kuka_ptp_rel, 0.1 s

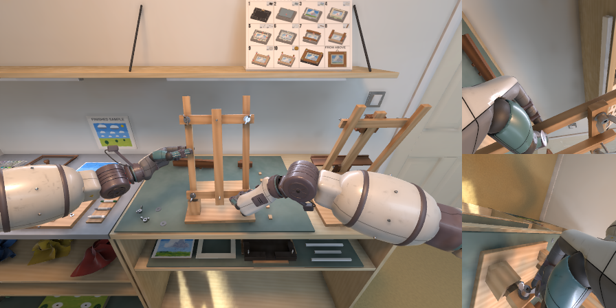R joints 89 51 -73 117 71 -41 -86, 720 -39 980, 83 26 -48, -46 81 -36, 0, tips 29 55 100, 26 56 152, 9 55 93. L joints 110 61 -105 100 -126 -21 -43, 799 154 1120, 6 -98 20, -96 0 27, 1, tips 22 -44 153, 24 -74 154, 9 -56 78. Torso joints 461. Base. Head 0 30. Camera 217 0 1444, 87 0 -50, 0 -100 0

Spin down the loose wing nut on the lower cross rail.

R: PTP_REL {A1 0.19, A2 0.45, A3 0.22, A4 0.07, A5 0.82, A6 -0.11, A7 -0.58}
L: GRIP(0.0)
